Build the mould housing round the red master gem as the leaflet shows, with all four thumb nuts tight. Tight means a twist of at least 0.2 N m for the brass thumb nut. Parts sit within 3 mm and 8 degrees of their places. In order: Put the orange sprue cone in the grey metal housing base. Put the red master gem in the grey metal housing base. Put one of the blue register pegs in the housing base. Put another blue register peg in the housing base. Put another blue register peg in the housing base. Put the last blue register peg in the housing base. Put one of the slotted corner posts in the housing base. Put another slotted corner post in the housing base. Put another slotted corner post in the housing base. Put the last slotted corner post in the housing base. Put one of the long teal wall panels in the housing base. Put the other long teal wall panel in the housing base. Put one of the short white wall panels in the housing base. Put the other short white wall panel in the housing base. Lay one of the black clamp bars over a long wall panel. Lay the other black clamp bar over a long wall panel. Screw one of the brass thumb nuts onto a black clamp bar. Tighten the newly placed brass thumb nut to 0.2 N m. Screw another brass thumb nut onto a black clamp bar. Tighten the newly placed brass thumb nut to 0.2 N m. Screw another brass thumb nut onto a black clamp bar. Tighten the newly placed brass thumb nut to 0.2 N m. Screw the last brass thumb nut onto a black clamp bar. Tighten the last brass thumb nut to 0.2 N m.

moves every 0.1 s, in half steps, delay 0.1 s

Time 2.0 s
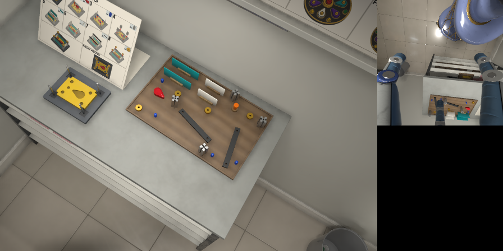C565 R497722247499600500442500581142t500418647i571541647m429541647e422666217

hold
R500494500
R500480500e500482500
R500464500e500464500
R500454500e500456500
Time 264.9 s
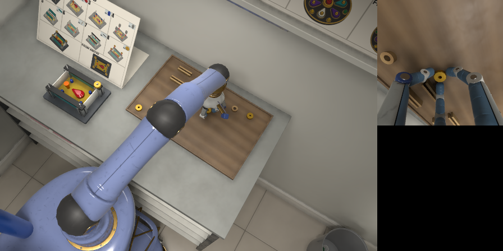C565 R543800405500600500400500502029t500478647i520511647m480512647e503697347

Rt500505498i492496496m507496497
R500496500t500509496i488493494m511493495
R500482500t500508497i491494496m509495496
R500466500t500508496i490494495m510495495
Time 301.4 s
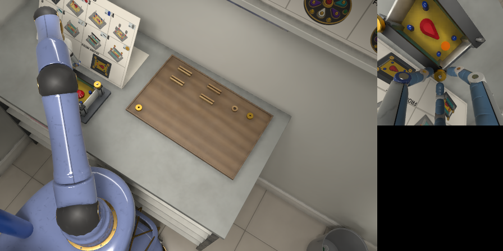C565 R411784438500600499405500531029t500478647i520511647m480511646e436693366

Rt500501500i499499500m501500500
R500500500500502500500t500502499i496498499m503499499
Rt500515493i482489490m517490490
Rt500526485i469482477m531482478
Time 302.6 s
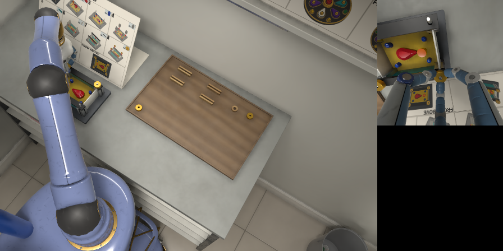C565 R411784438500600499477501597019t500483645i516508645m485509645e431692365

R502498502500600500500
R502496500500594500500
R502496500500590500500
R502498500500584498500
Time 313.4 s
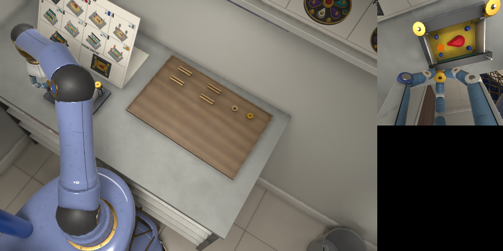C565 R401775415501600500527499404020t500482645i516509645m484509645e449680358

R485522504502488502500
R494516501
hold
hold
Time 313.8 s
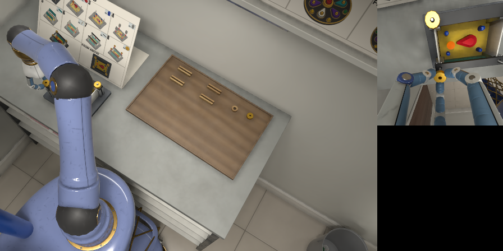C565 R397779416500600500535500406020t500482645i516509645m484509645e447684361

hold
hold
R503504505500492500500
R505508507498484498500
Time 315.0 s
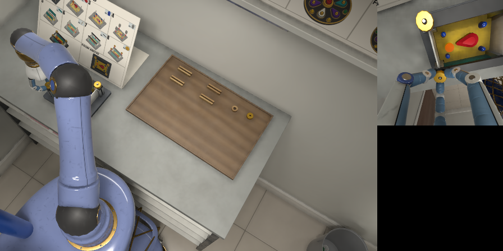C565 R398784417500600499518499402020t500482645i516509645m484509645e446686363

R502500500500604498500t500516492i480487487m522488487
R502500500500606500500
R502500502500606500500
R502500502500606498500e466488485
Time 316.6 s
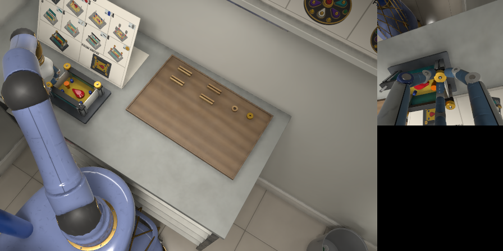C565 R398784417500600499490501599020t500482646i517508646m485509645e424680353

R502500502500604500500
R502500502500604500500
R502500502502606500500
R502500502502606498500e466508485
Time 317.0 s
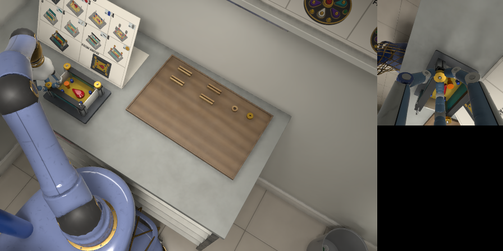C565 R398784417501600499565500576020t500481646i516508645m485508645e418680350

R502500502500606498500
R500500502500604500500
R502500502502606500500
R502500502502606498500
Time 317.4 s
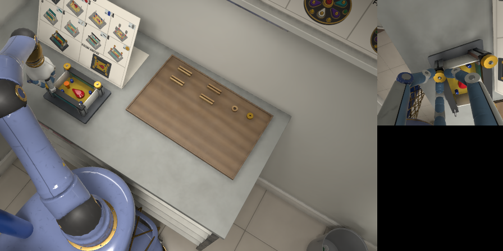C565 R398784417500600499600500505020t500481646i515509645m484508646e412682348

R502500502500604498500
R502500502500604500500i481489488m521489487
R502500502502606500500
R502500502502598498500
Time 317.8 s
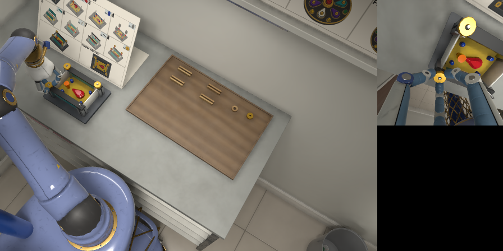C565 R398784417500600499579499439020t500482646i515509645m483508646e406684346

R502500500500560498500
Ri482488489m522489487
R502500502500504500500
R502500502500500500500
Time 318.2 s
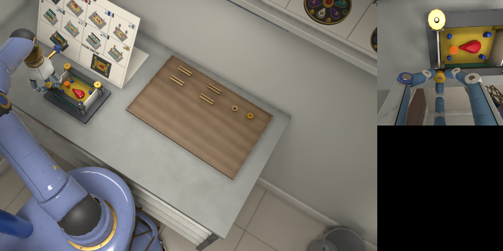C565 R398784417501600499543499410020t500482646i515510645m483508646e403685344

Rt500512494i487490492m517491491
Rt500504499i495496498m506497498
Rt500499500i501500500m499500500
R502500500500492500500t500498500i501500500m499500500
R502498500500484500500t500498500i501501500m499500500
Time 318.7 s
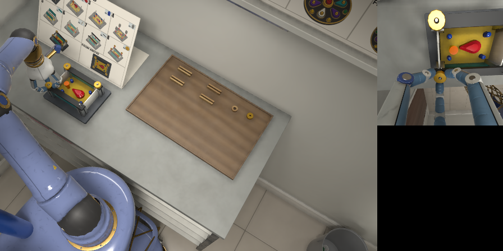C565 R398783417501600500543499410023t500481646i516511646m481510646e403685344

R500496500500470500500t500498500i502501500m499501500
R500494500500452500500t500495500i505502500m497503500
R500496498498428500500t500495500i505502500m496504499
R500498498498406500500i505502501m497503500
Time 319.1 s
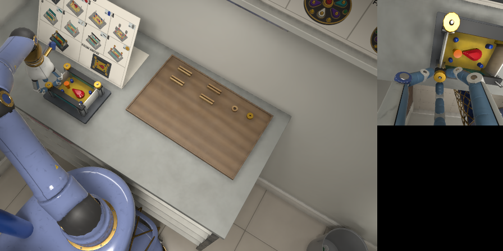C565 R398783417501600499567499426030t500477646i519512646m479511646e405684345

R500498500500396500500t500498500e519490507
R500498500500396500500
R500500500500396500500i501500500
R500500500500396502500t500499501i501500500
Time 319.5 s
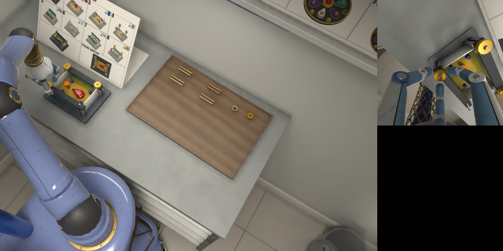C565 R398782417501600499599499485037t500474646i522513647m477513646e409682346

R500500500498396502500
R500500500498396500500
R500498500500396500500
R500498500500396502500
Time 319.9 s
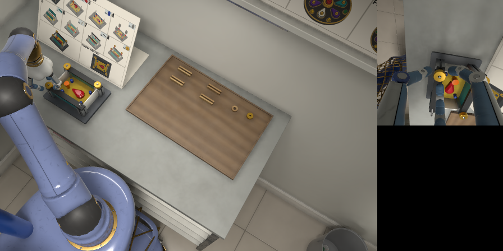C565 R398783417501600499573500569038t500473647i523513647m476513646e415680349

R502500500500396502500
R500500500498396500500
R500500498498396500500
R500500498500396500500
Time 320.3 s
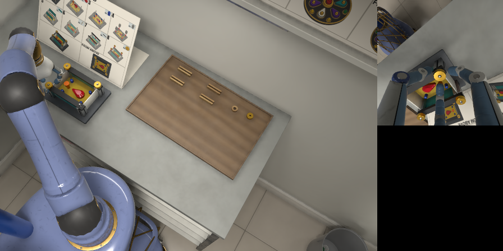C565 R398783417501600499511501599038t500473647i523513647m476513646e421679351

R500498500500396500500
R500498500498396500500
R500500500498396502500e519502509
R500500500500396502500
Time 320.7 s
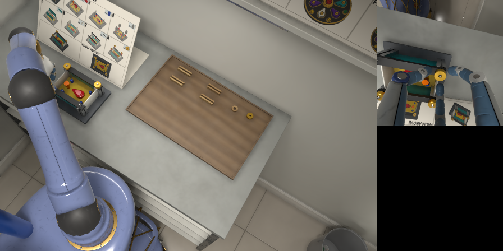C565 R398782417501600499428501570038t500473647i523513647m476513646e427679354

R500500500500396500500
R500500500500396500500
R500500500500394500500
R500498500500396500500
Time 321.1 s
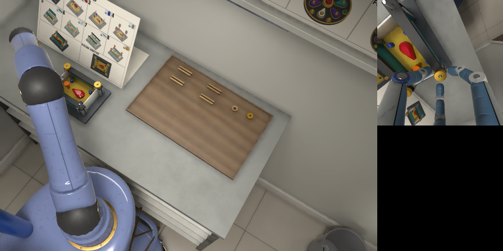C565 R398783417501600499400501497038t500473647i523513647m476513646e432680356

R500498500500396500500
R502500498500396500500
R500500498498396502500
R500500500498396502500
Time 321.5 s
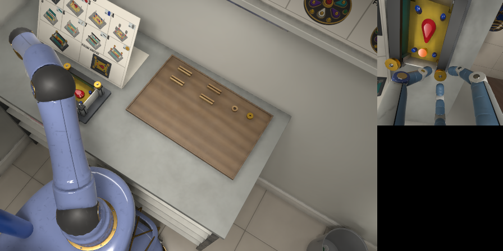C565 R398782417501600499433500426038t500473647i523513647m476513646e438681358

R500500502500394500500
R500500500502404500500
R500498500500440502500
hold
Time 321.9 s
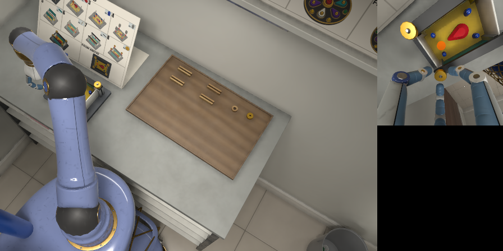C565 R398782417501600499500499400038t500473647i523513647m476513646e443684361

R500500498500498500500
R500500498
Rt500504500i497498500m502499500
R500502500t500506500i495497500m504498500
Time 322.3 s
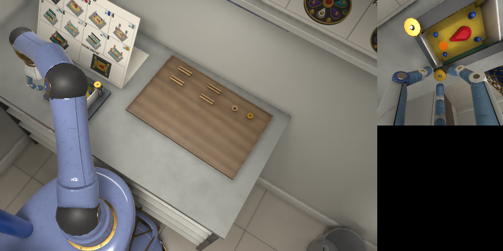C565 R398782417501600499504499400038t500473647i523513647m476513646e444684361

R500506500t500506500m504498500
R500506498500502500500t500506500i495497500m504498500
R500504498500506500500m504498500
R500502500500518500500t500502499i498499499m501499499
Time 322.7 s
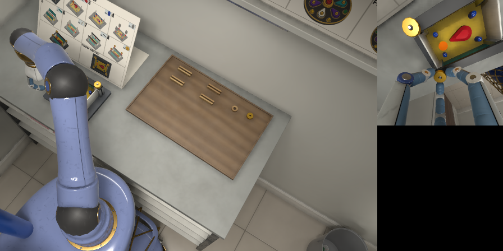C565 R398784417501600499502499400026t500480647i518510647m481511647e444685362

R500500500500536500500t500507497i492496496m507496497
R500500498500564500500t500511495i487493493m512493494
R500500498500590500500t500511495i486493493m513493494
R500498498500602498500t500512494i485492492m513492493
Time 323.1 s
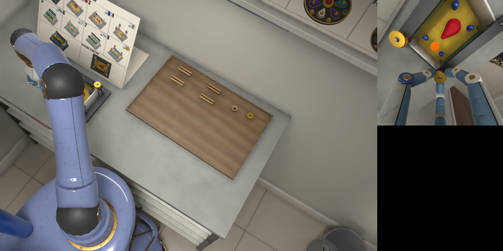C565 R398784417501600499474499404021t500482647i517509646m483510646e442684361

R498498500500604498500
R498500500500604500500
R500498498500604500500t500512494i485492492m513492493
R500498500500604500500t500513494i484492491m514492492
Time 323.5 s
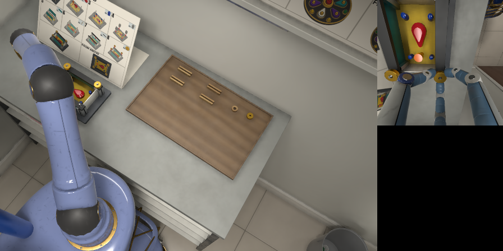C565 R398784417501600499408500460021t500482646i516509646m484509645e437682358

R500498500500604498500m514491492
R500498500500604498500i483492491e468494485
R500498500500604500500
R500498500502604500500
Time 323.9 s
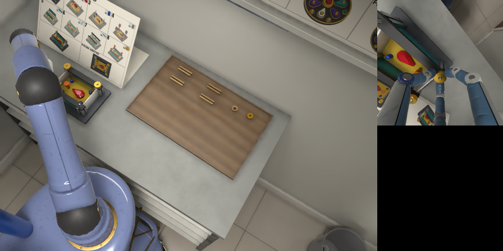C565 R398784417501600499407501538020t500482646i516509646m484509645e430680356

R500498500500602498500
R500498500500604500500
R500498500502604500500
R500498500500604500500
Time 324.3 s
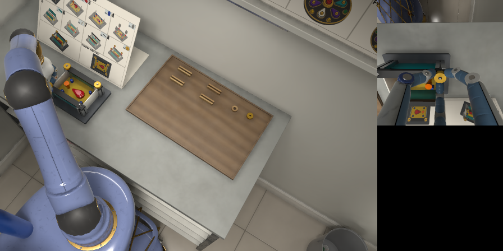C565 R398784417500600499462501593020t500482646i516509646m484509645e425680353

R500498500500604500500
R502498500500602498500
R502498500500602498500
R502498500502604500500
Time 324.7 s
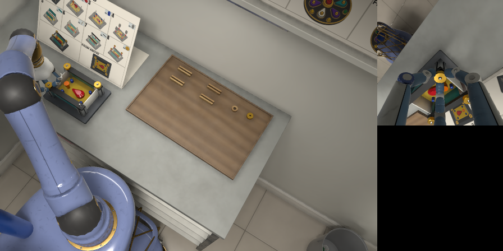C565 R398784417501600499530501595020t500482646i516509646m484509645e420680351

R502498500502604500500
R502498500500604498500e468508487
R502498500500604498500
R502498498502604500500
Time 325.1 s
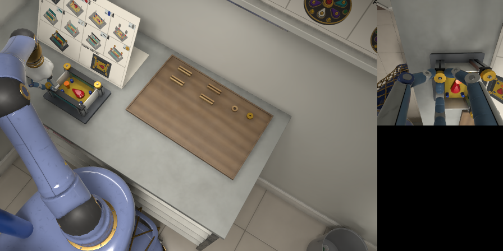C565 R398784417501600499593500536020t500482646i516509646m484509645e414681348

R502498498502604500500
R500498498500604498500
R502498498500604498500
R502498498500604500500i485491492m515492492
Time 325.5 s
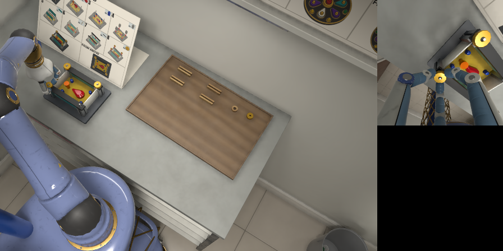C565 R398784417501600499591499458020t500482646i516509646m484509645e408683346

R502498498500604500500
R500498498500604500500
R500498500500598498500e469518489
R502498500500558498500
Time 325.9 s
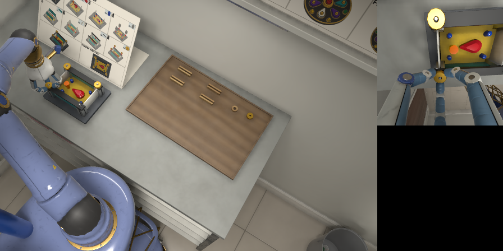C565 R398784417500600499533499406020t500482646i516508646m484509645e402685344

R502498498500518500500
Rt500510495i487494493m511493494
R500498500500500500500t500509496i489496495m509494495
Rt500511495i487494494m511493494
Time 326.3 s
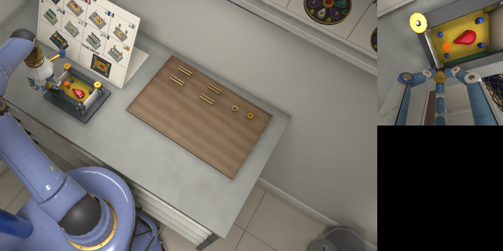C565 R398784417500600499517499401021t500482646i516508646m484509645e400687343

Rt500509496i489495495m509494495
Rt500503499i496498499m503498499
R502498498500498500500t500499500i501500500m500501500
R500498498500494500500t500498500m499501500
R500496498500486500500t500498500i502501500m499501500
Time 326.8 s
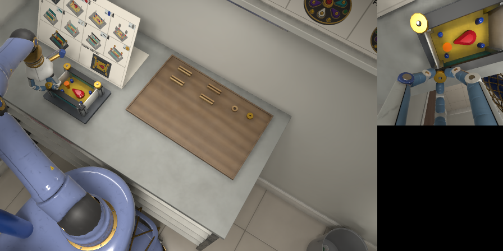C565 R398784417501600499517499402023t500481647i517509646m483510646e400687343

R500494500500472500500t500498500i502501500m498501500
R500492500500454500500t500495500i505503500m495503500
R500496498500426500500t500495500
R500498498500404500500i504503500
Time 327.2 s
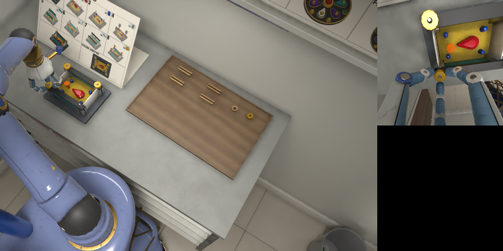C565 R398783417501600499538499408029t500477647i519510646m480511646e402685344

R500498500500396500500m498501501
R500500500498394500500t500499500
R500500500498394500500
R500500500500394502500
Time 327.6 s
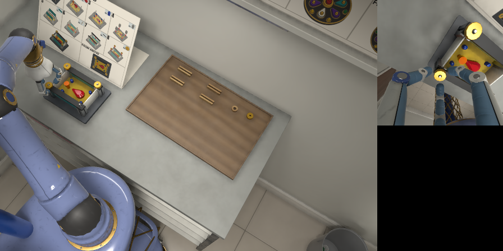C565 R398783417501600499592499461037t500473647i523513646m477513646e407682345

R500498500500394502500
R502498500498394500500e521494509
R500500500498394500500
R500500500500394502500
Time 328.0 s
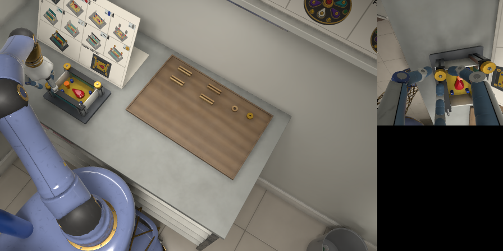C565 R398783417501600499591499541038t500473647i523513646m476514647e413681348

R500498500500392502500
R500498500500392500500
R500500500498394500500
R500500498498394500500
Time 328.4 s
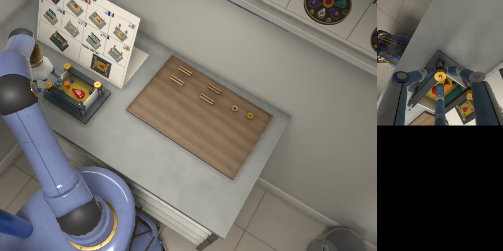C565 R398782417501600500542500591038t500473647i523513646m476513647e419679350

R500500500500394500500
R500498500500394502500
R502500500498394502500
R502500500498394500500
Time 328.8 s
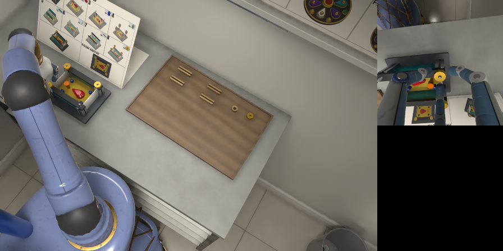C565 R398783417501600500462501592038t500473647i523513646m476513647e425679353

R500500498500394500500e519502507
R498500498500394500500
R500498500500394500500
R500500500500392500500
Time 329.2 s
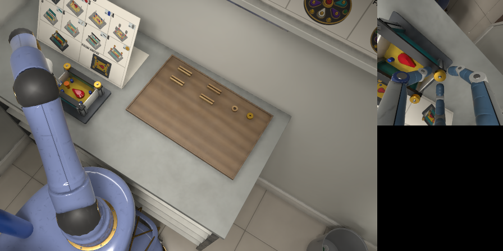C565 R398783416501600499403501526038t500473647i523513646m476513647e430680355

R500500500500394500500
R500498500500394500500
R500498500498392502500
R500500500498394502500
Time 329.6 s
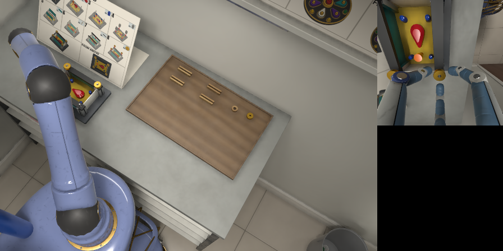C565 R398783417501600500411501455038t500473647i523513646m476513647e436681357

R502500500500394500500
R502500500502394500500
R500500498500394502500
R500500500500402500500
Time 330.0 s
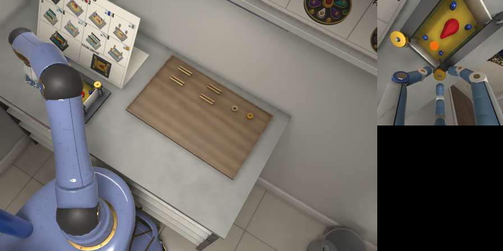C565 R398783417501600499482500402038t500473647i523513646m476513647e442683360

R500500500500438500500
hold
hold
hold
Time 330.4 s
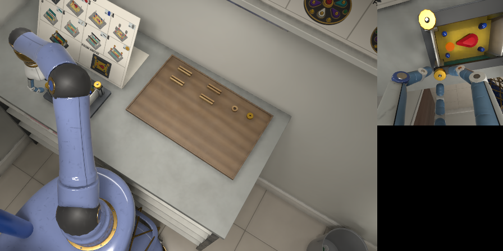C565 R398783417501600499529499404038t500473647i523513646m476513647e446685362

R500500500t500505500i496498500m505497500
R500504502
R502506502500502500500t500505500i496498500m505497500
R502504500500506500500t500505500i496498500m505497500
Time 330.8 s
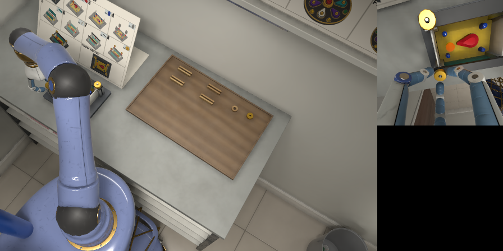C565 R398783417501600499529499404030t500477647i520512647m480511647e445685362

R500502500500518500500i496498500
R500500500500536500500t500507497i492495496m509495496
R500500500500566500500t500513494i484491492m516491491
R500500500500594500500t500514493i482490490m518489489e472484486
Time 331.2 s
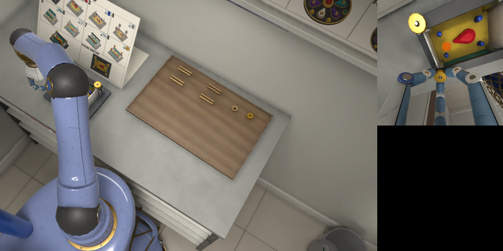C565 R398784417501600499507499400022t500481646i517509646m484510647e445685362

R500498500500606500500t500512494i484492492m516490491
R500498498500608498500m515490491
R500498500500610498500
R500498500500608500500
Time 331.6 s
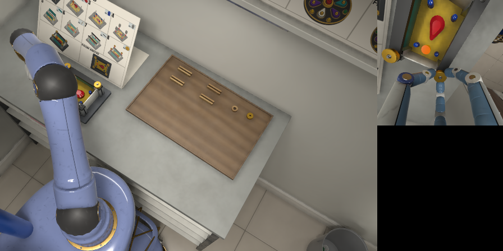C565 R398784417501600499433500425020t500482646i517509646m485509646e438682359

R500498500500608500500
R500498498500608498500
R500498498500608498500
R500498498500610500500
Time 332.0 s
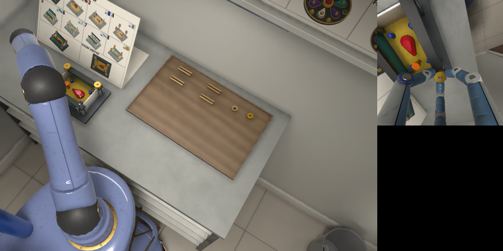C565 R398784417501600499400501500020t500482646i516509646m485509646e433681357

R500498500500608500500
R500498500500608500500
R500498498500608498500
R500498500500608498500
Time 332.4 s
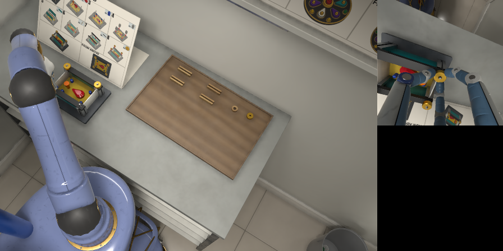C565 R398784417500600499425501567020t500481646i516509646m485509646e427680354

R500498500502610500500t500513494i484492491m515489491
R500498500502610500500
R500498500500606500500
R500498500500606500500e468504485
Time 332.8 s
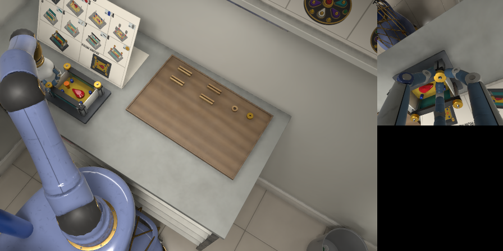C565 R398784417501600499510501600020t500481646i516509645m484508646e422680352

R500498500500608498500
R500498500500610498500
R500498500502608500500m517490490
R500498500502608500500
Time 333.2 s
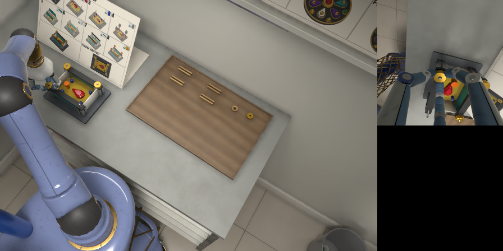C565 R398784417501600499580500560020t500481646i516509645m484508646e415681349

R500498500500610498500
R500498500500610498500
R500498500502608498500
R500498500502608500500
